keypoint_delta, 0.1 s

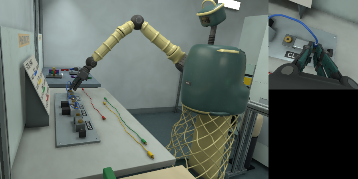R -427 358 1360, -50 84 -22, -40 0 92, 13. Camera 448, 2 24 97, 100 -10 0

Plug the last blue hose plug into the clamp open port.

R499511500496501513507501489
